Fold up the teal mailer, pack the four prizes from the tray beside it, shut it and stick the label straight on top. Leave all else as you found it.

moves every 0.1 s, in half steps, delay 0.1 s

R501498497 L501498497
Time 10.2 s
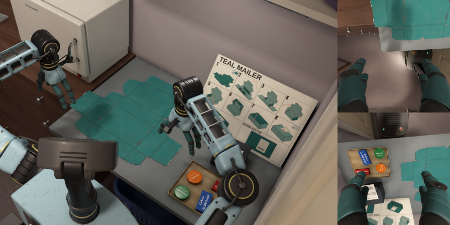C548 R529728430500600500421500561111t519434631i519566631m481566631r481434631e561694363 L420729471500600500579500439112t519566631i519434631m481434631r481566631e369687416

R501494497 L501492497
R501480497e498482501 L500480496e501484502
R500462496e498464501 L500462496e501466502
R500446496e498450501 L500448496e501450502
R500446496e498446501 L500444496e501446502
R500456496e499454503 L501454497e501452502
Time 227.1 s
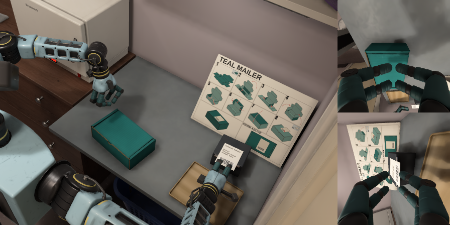C548 R572763424546527585487596476020t518482631i519519631m481518631r481482631e519703322 L465750483518597484568500574005t518510609i519490609m481490609r481510609e378696489

R514526542513498494500
R512508534507500497500
R508500521
L497498499
hold
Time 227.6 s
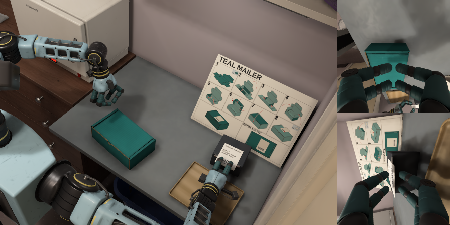C548 R575766430546521586490598482020t518482631i519518631m481518631r481482631e522709327 L465750483518597484568500574005t518510609i519490609m481490609r481510609e378696489

hold
hold
hold
Rt500506500i500496500m500495500r500505500
hold
Rt500506500i500495500m500495500r500505500
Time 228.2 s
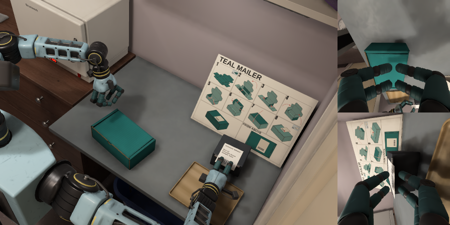C548 R575766431546521586490598482013t518487631i519516631m481515631r481485631e522709328 L465750483518597484568500574005t518510609i519490609m481490609r481510609e378696489

Rt500506500i500495500m500495500r500505500
Rt500506500i500496500m500495500r500505500
Rt500506500i500495500m500495500r500505500
Rt500501500i500495500m500495500r500505500
Rt500500499i500495500m500495500r500505500
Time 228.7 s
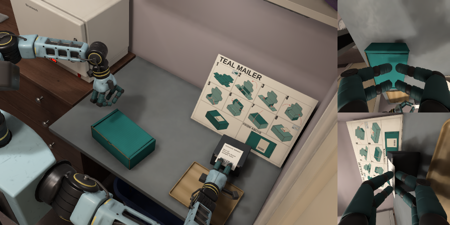C548 R575766430546521586490598482000t518493632i519509631m481508631r481492631e522709328 L465750483518597484568500574005t518510609i519490609m481490609r481510609e378696489

Ri500495500m500496500r500504500
Rt500505498i500497499m500496498r500504498
Rt500510496i500491495m500489494r500511494
Rt500514494i500485491m500482490r500518490
Rt500513494i500482490m500481489r500519489
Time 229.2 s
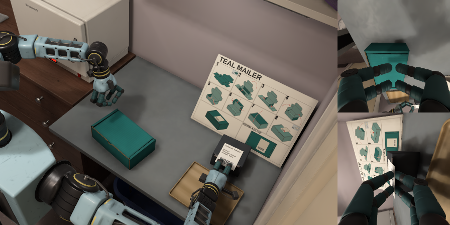C548 R575766431546521586490598482000t518494631i519506630m481506631r481494631e522709328 L465750483518597484568500574005t518510609i519490609m481490609r481510609e378696489

Ri500483491r500518490
R497498499
R497488499
R494474496
R491456491
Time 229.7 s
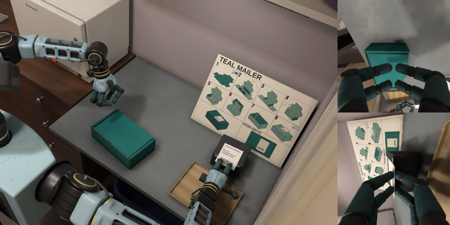C548 R575765431546521586490598482000t518495631i519506630m481506631r481494631e522709327 L465750483518597484568500574005t518510609i519490609m481490609r481510609e378696489

R485442483
R468430480
R447428487500502500500
R417438507500506500500
R390452524498508501500
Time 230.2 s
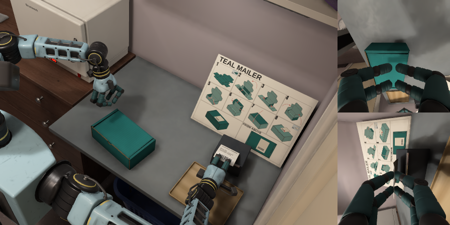C548 R568752428547521586490598482000t518495631i519506630m481505630r481494631e518700320 L465750483518597484568500574005t518510609i519490609m481490609r481510609e378696489

R370466538498508501500
R362472541496508502500
R360476541496510502500
R360476541496510502500
R360476541496510502500
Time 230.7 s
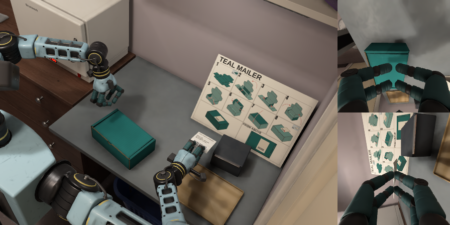C548 R542746436553523582487597481000t518495631i519506630m481505630r481494631e520702322 L465750483518597484568500574005t518510609i519490609m481490609r481510609e378696489

R360476541496510502500e529566570
R368486539496508502500
R403494529498506501500
R445500515
hold
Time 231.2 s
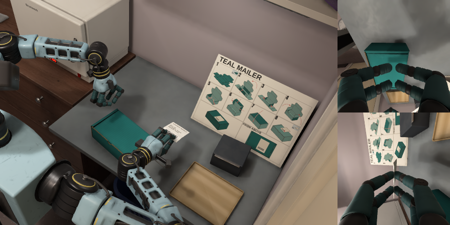C548 R519744443557525578485597480000t518495631i519506630m481505630r481494631e524714335 L465750483518597484568500574005t518510609i519490609m481490609r481510609e378696489

hold
hold
hold
hold
R466508525500502500500
R434518547498506501500
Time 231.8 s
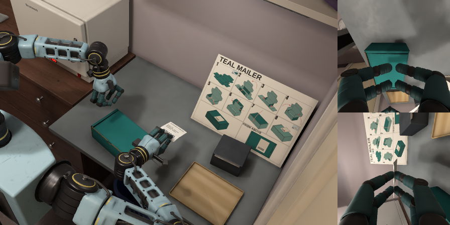C548 R519744444558525578485597480000t518495631i519506630m481505630r481494631e524716337 L465750483518597484568500574005t518510609i519490609m481490609r481510609e378696489

R402524560498508501500t500511495i500482490
R388526558498510501500
R379524544498510501500
R376520528498510501500
R386518512498508501500
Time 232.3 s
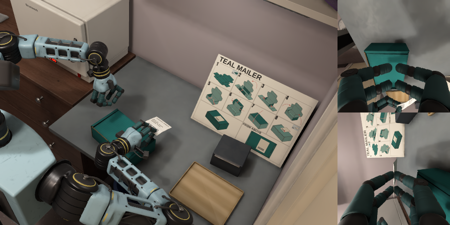C548 R500749454562526574483597480000t518495631i519506630m481505630r481494631e519735363 L465750483518597484568500574005t518510609i519490609m481490609r481510609e378696489

R405516501498506501500
R426514493
R443514487
R452514483500502500500
R458514482
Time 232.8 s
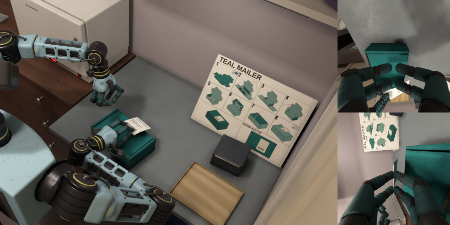C548 R482753455564527572482596480000t518495631i519506630m481505630r481494631e511744375 L465750483518597484568500574005t518510609i519490609m481490609r481510609e378696489

R469508486
hold
hold
R499500498
hold
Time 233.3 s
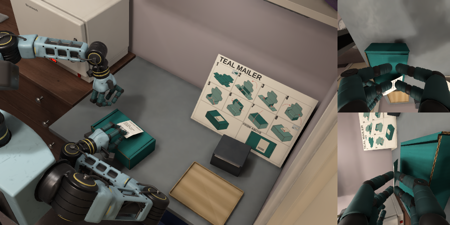C548 R478754453565527571482596480000t518495631i519506630m481505630r481494631e508747376 L465750483518597484568500574005t518510609i519490609m481490609r481510609e378696489

hold
hold
hold
R501500497
hold
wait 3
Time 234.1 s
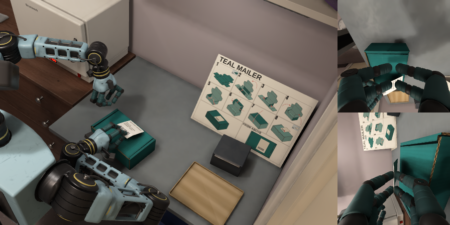C548 R478754453565527571482596480000t518495631i519506630m481505630r481494631e508746376 L465750483518597484568500574005t518510609i519490609m481490609r481510609e378696489

R499510498498500501500 L530508475506500508500
R499520498497500504500 L561518451511500515500
R499530498495500504500 L588526429516500519500
R501532497495500504500 L596530423518500520500
R501524497 L597532420520500519500
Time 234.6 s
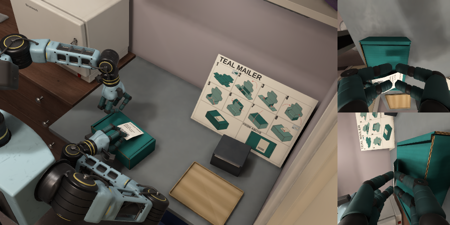C548 R478758453564530571480595478000t518495631i519506630m481505630r481494631e508747375 L476754474509599490568501574005t518510609i519490609m481490609r481510609e395696482

L589536426520500519500
L564544445515498513500
L537554467
L515552484505500502500
L502546495
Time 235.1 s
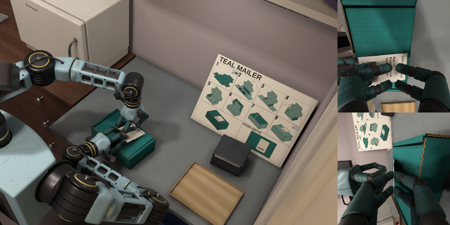C548 R478760452564531570479595477000t518495631i519506630m481505630r481495630e508748374 L489763464499600499567501574005t518510609i519490609m481490609r481510609e413699468

L499536498
R500500504 L497532495
L497528495
R503500507 L496528495i500501500
Rt500509496i500482489m500481490 L496528495
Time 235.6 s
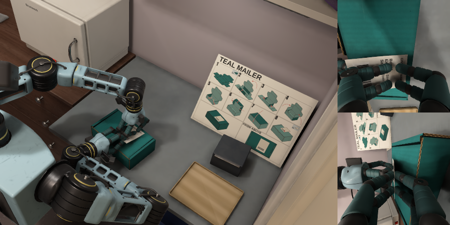C548 R478761452564532570479595476000t518497630i519507631m481507631r481497630e508748374 L489768464498600497567503574005t518510609i519489609m481490609r481510609e414702467

L496528497
Li500501500
R507498510 L498522496m500501500
hold
hold
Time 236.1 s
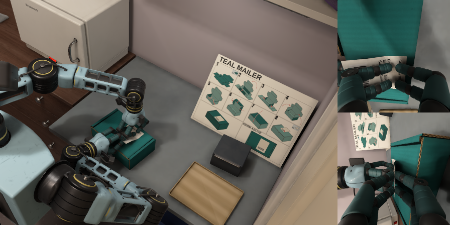C548 R477761452564533569479594474000t518497630i519507631m481507631r481497630e507748374 L489769465497600496567505574004t518510609i519490609m481489610r481510609e415703466

Rt500506497i500484491m500484492r500512493
Rt500502499i500494497m500494497r500504498 Lm500502499
Rt500499500i500501500m500501500r500499500 Lr500501501
Rt500497500i500503500m500502500r500497500
Rt500494501i500505500m500503500r500494501
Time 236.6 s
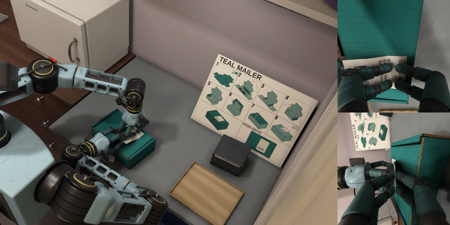C548 R478761452564533569478594475000t518498629i519509632m481512632r481499629e508748374 L489769464497600496567505574004t518510609i519490609m481490610r481510609e415703466

Rt500481502i500513499m500510499r500482502 Lm500501499
Rt500477503i500515499m500511499r500477503 Lt500500501m500501499
Rt500473503i500518499m500512499r500474504 Lm500501499
Rt500473505i500519501m500511500r500472506 Lr500502501
Rt500473506i500521501m500510500r500472506 Li500498501m500497500r500503502
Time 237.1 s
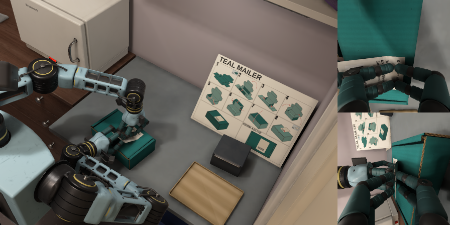C548 R477760452564532570479595475016t518480629i519513629m481521630r481492625e508748375 L489770465498600497567504574000t518508607i519493608m481494608r481508607e415703466

Rt500484503i500520501r500471506 L497512493506500495500t500502503i500496502m500496501
Rt501494502i500520502r500480504 Li500495502m500496501
R507510505t501501501i500520503m500503501r500490503 Lt500502504i500494502m500496501r500503504
R507508505t500505501i500521503m500502501r500498502
R507508505t500508500i500521503m500501501r500504501 Lt501503505i500495503m500497502r500504505
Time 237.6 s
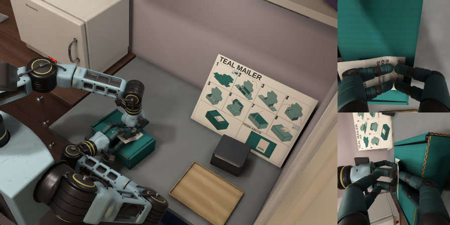C548 R478759452564531570480595477035t519466632i519518628m481525630r481464633e508747375 L489770465499600499567501574002t517508607i519490608m481490608r481509607e414703467

R507506505t500511499i500521503m500499501r500508500 Lt501504505m500497502
R507506505t500513499i500520504m500494501r500511500 Lt501504506
Rt500514498m500494500r500513499 Lt502505506m500497502
R507508505t500515499m500495500r500514499 Lt501505506i500497503r500504505
R504508503t500515498i500513502m500496500r500515498 Lr500505505
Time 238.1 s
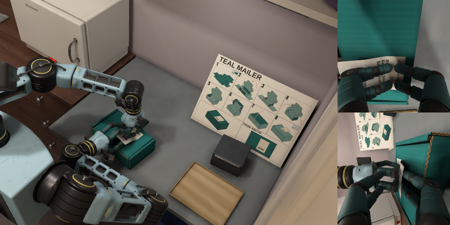C548 R478757452564529571481596478038t519473632i519528632m481521631r481470633e508747375 L489770465500600500567500574002t518508608i519490608m481490608r481509608e414703467

R502510499t500515498i500509501r500516498 Lt500506506m500497503r500505506
R497512495t500515497i500506501r500516497e494510487
R494512492t500513497i500503500m500497499r500514496e490516483 Lt499507506
R492512488t500510497i500501500m500496498r500513496e486520480 Li500496503
R489510487t500506498i500501500m500495498e487520482 Lt499507507i500496504r500506506
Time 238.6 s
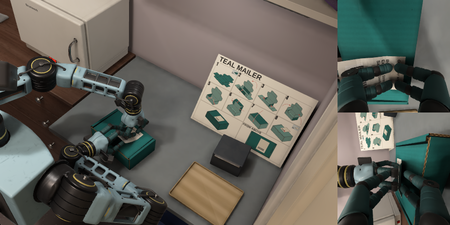C548 R477758451565529570481596478023t519487630i519527633m481522632r481484630e506749374 L489769465500600501567500574002t520508608i519490609m481490609r481509608e413702467

R486506485t500503498i500502499m500494497e485520483 Lt498508507m500496503r500506506
R483504484t500499500i500503500m500493497r500503499e483520484 Lt499508507
R479500479t500496501i500504500r500501500e482520482 Lt499508507r500506506
R474500475t500493502i500504500r500495501e481520483 Lt499508507
R480498476t500493502i500501500m500501500r500493502e482518482 Lt500508506m500498502
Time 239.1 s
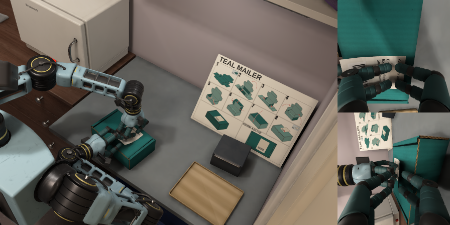C548 R474758448564530570480595477024t519486630i519526632m481516630r481488629e503753370 L488769464500600501567499574005t519510610i519489611m481488610r481511610e413702468

R484500481i500495499r500493502e482518482 Lm500499501
R484502481i500493499e481518483 Li500498501m500500501
R484502481e481518483 Li500499501r500504504
R489500485i500497500 Lt500506504i500499500m500501500
R494500492 Lr500504503
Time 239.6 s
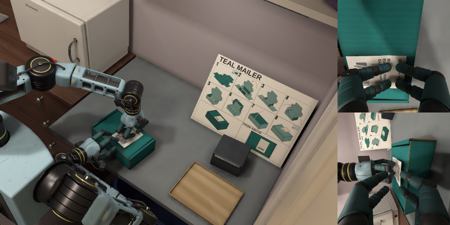C548 R470758444564531570480595477022t519481631i519520631m481518631r481482631e499756367 L488769464500600501567499574006t519511610i519488611m481488611r481511610e413702468

Li500499500m500501499
Lt500506504i500501500m500501499r500503503
Lm500501499
Li500501500
Lt500505504
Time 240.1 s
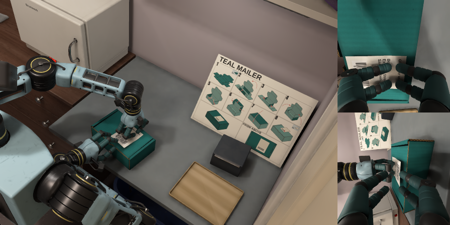C548 R470758443564531570480595477022t519481631i519519631m481518631r481482631e499757367 L489769464500600501567499574005t519511609i519489610m481489609r481511609e413702468

Li500501500
R501502502
R502502504 Li500501500r500503504
hold
R501502502 Lt500505504r500502504
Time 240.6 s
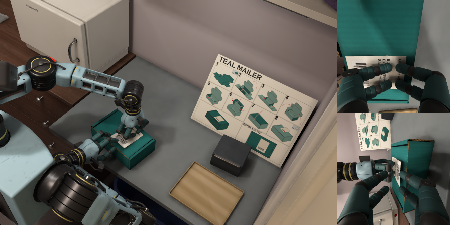C548 R470758444564530570480595477022t519481631i519519631m481518631r481482631e499757367 L489769464500600501567499574004t519510609i519490609m481489609r481511609e413702468

hold
hold
R512498488500510500500e489510487 L499508498
R525494474500520500500e479518475 L499500498i500500499
R542492458500532500500e467526458 L499488498
R554490445500542500500e458530449 L496478497500504500500t500504504
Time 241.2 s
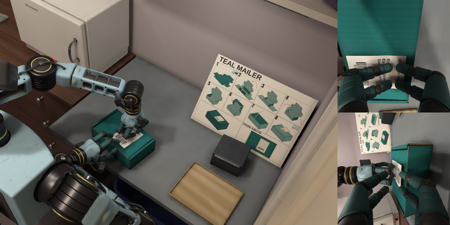C548 R474758441570531565477595479022t519481631i519519631m481518631r481481631e496759364 L489769464500600500567500574006t519512611i519490609m481489609r481511611e413702468

R561492438500548500500e454528445 L490476489500516500500i500500501r500502502
R566492433502550499500e452526441 L480476481500528500500t500498499i500500501r500499498
R566494435501546497500e455520439 L474484475500540500500t500496497r500498497
R567496441501542497500e456516441 L472490474500544500500t500496496r500498497
R570498451499538498500e458512445 L474494473500546500500
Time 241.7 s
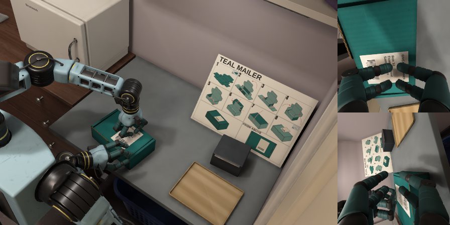C548 R487756428586531540472595487022t519481631i519519631m481518631r481481631e488764352 L486765461501600501580499560005t519511610i519490609m481489609r481511610e410699471

R570500460499532498500e460508448 L474496473498546501500
R567500468499524498500e465506455 L474496473499546503500
R559500476499518498500e472504460 L474498473499544503500
R549500483502512499500e477502471 L482508480500532500500
R537500489502508499500e483500479 L488520488
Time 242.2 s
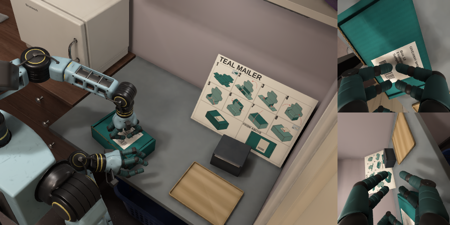C548 R501757421592531525470595492022t519481631i519519631m481518631r481481631e481765342 L481765456500600500594500533004t519510609i519490609m481489609r481510609e407698473

R522500494e490500489 L494528496
R510500497499502498500e494500496 L497528499
Re498500501 L497522499
L497518499
L497512499
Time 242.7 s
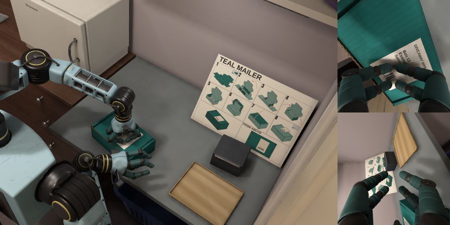C548 R504757421592531524470595492022t519481631i519519631m481518631r481481631e480765341 L481770455500600500595500530004t519510609i519490609m481489609r481510609e407701474

L497510499
Li500499500
R498500501 Lt500500501
Li500499501
hold
L497508499t500501502r500501501
Lm500500501
Li500499502
Lt500501503
Lr500502502
Lt500502503
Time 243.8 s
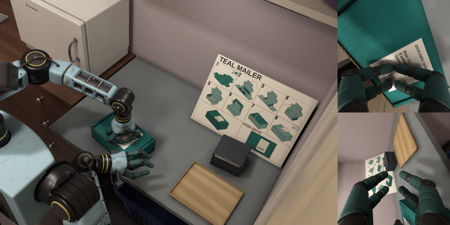C548 R504757421592531524470595492022t519481631i519519631m481518631r481481631e480765341 L481770455501600501595499530003t518509608i519490609m481490609r481510609e408701473

R497498499 Li500499502
hold
Lm500500501
hold
Lt500503504
Li500498503
hold
Rt500488500i500511500m500512501r500488500 L497500499t499516503i500485502m500487500r500515501
Rt500486500i500514500m500515501r500485500 L497484499498500501500t499525507i500472506m500475505r500527505
Rr500488500 L496466502t499530507i500470505m500477505r500529505
L494452505t500526504i500478503m500489503r500521503e495472504
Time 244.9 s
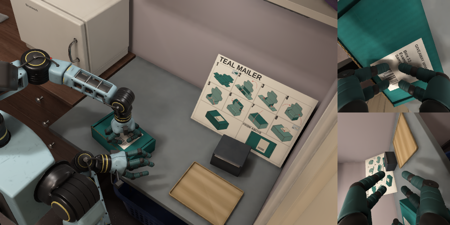C548 R504757421592531524470595492043t519470631i519529631m481529632r481471631e480765341 L481768455500600501595500530035t519525613i519474613m481475613r481527613e407700474

L485440510t500509501i500497500m500498501r500504501e485466511
L475430517t500500498i500501499r500500499e475460517
L462428527t500497498r500499499
L453430536i500501499
L443438543
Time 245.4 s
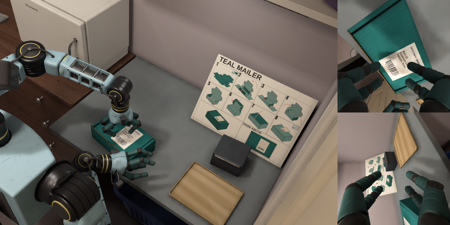C548 R504757420592531524470595492049t519467631i519533631m481533632r481467631e480765341 L477756459501600500595499531046t519531615i519469615m481469614r481531614e401692478

L436448546
L430458549
L427462551
L427464551
L427464551
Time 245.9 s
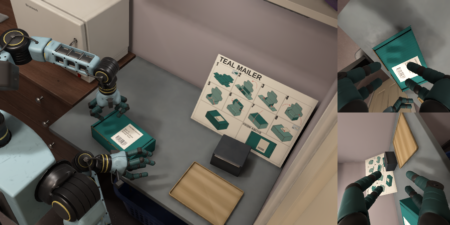C548 R504757421592531524470595492049t519467631i519533631m481533632r481467631e480765341 L464746468501600500595499530045t519531615i519470614m481469614r481530614e387688485

L438470541
L459482526
hold
hold
hold
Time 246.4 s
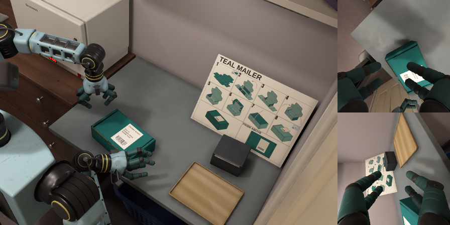C548 R503757421592531524470595492049t519467631i519533631m481533632r481467631e480765341 L455742475501600500595499530045t519531615i519470614m481469614r481530614e379687487

hold
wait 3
R496498497
hold
hold
hold
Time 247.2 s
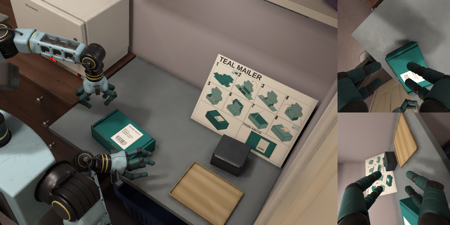C548 R503756420592531524470595492049t519467631i519533631m481533632r481467631e480765341 L455742475500600500595500531045t519531615i519470614m481469614r481530614e379687487

R499500498
hold
R504498498
R526494499e490498489
R553490499e482498480
R574486498e480498476
R582482496e498494481
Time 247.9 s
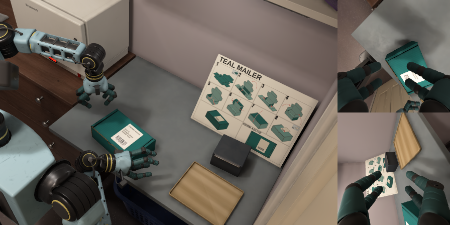C548 R510755421592531523470595492050t519467631i519533631m481533632r481467631e478765338 L455742475500600500595500530045t519531615i519470614m481469614r481530614e379686487

R582478494
R582472494
R581470492
R576468492
R555476494
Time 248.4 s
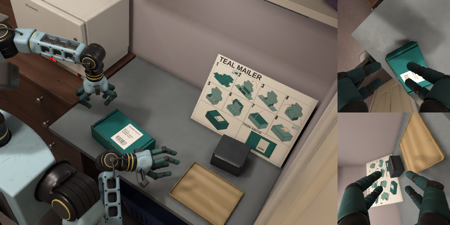C548 R527751419592531523470595492050t519467631i519533631m481533632r481467631e482762336 L455742475500600500595500531045t519531615i519470614m481469614r481530614e379686487

R530484497 L497498499
hold
hold
hold
hold
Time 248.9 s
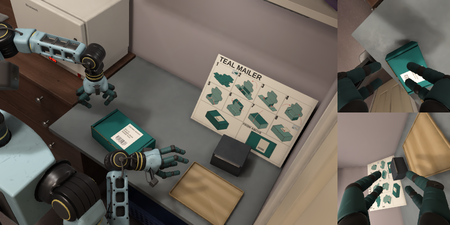C548 R531749419592531524470595492050t519467631i519533631m481533632r481467631e484762336 L455742475500600500595500530045t519531615i519470614m481469614r481530614e379686487

hold
hold
hold
hold
hold
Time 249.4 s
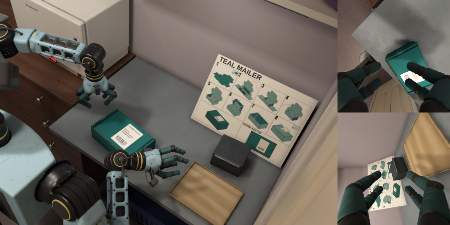C548 R531749419592531524470595492050t519467631i519533631m481533632r481467631e484762336 L455742475500600500595500531045t519531615i519470614m481469614r481530614e379686487

done
